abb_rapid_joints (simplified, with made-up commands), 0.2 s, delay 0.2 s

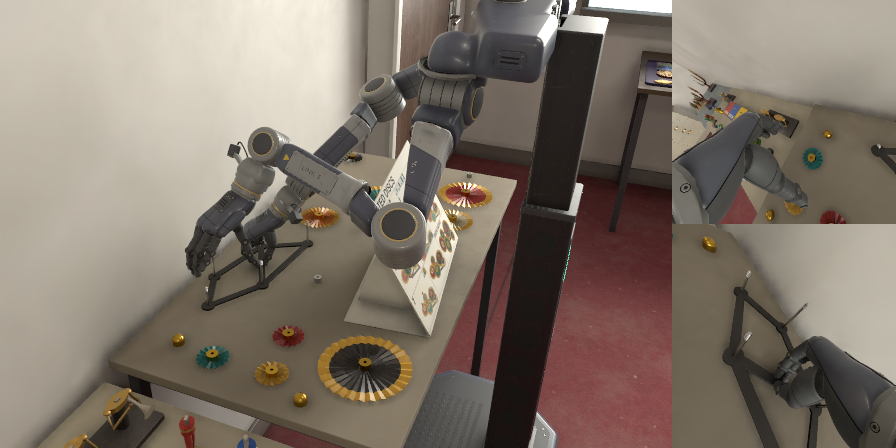R joints -24 60 -96 35 41 -36 59, 523 197 816, 1 0 -100, 87 49 0, 2, tips 15 37 123, 23 52 124, 7 55 125, -10 41 58, -22 41 53. L joints 84 58 -80 102 26 -89 64, 443 479 1020, 0 0 -100, -54 -84 0, 96, tips 15 12 123, 21 -106 124, 4 -106 125, -13 -107 122, -28 -104 102. Torso joints 685. Base. Camera -194 1404 1735, 34 -79 -50, -92 -39 0
T_ROB_R: MoveAbsJ [-23.7,60.3,-96.3,35.0,40.7,-35.7,58.6], v10, fine, tool0;
T_ROB_R: g_MoveTo 1.6;
T_ROB_R: Set_thumb [15.4,36.9,123.2];
T_ROB_R: Set_index [23.0,52.3,124.1];
T_ROB_R: Set_middle [6.6,54.8,124.6];
T_ROB_R: Set_ring [-10.0,41.2,58.1];
T_ROB_R: Set_little [-21.7,40.9,52.7];
T_ROB_L: MoveAbsJ [83.9,58.1,-80.1,101.9,25.6,-89.2,64.3], v10, fine, tool0;
T_ROB_L: g_MoveTo 96.0;
T_ROB_L: Set_thumb [15.1,12.0,123.1];
T_ROB_L: Set_index [21.1,-105.7,124.2];
T_ROB_L: Set_middle [4.0,-106.2,125.3];
T_ROB_L: Set_ring [-12.5,-106.9,121.5];
T_ROB_L: Set_little [-28.1,-104.4,102.2];
Set_torso [684.7];
Set_base [0.0,0.0,0.0];

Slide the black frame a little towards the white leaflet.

T_ROB_R: MoveAbsJ [-22.7,59.9,-96.9,38.1,38.1,-37.2,61.5], v80, fine, tool0;
T_ROB_R: g_MoveTo 0.1;
T_ROB_R: Set_thumb [16.2,45.9,120.1];
T_ROB_R: Set_index [22.8,49.5,123.1];
T_ROB_R: Set_middle [6.2,49.8,122.6];
T_ROB_R: Set_ring [-10.0,42.0,56.4];
T_ROB_R: Set_little [-21.5,41.1,51.9];
T_ROB_L: MoveAbsJ [84.0,58.1,-80.1,102.1,25.7,-89.3,64.3], v10, fine, tool0;
Set_base [-0.2,0.0,0.0];
